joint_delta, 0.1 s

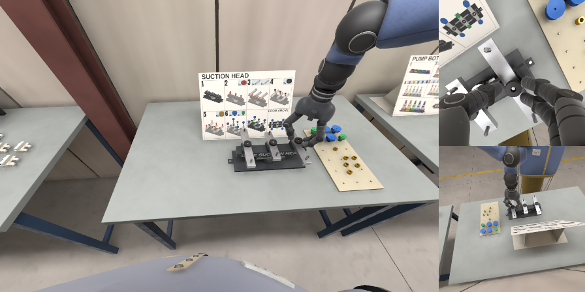R joints 131 41 -128 128 -66 18 -76, 602 -227 130, 0 0 -100, -39 -92 0, 30, tips 0 -27 177, 15 25 178, -15 26 179. Torso joints 614. Base. Camera 133 6 577, 65 11 -76, 16 -99 0

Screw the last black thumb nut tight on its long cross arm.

R503499495501505500301499t500501500i500500500m500500500 B500500500
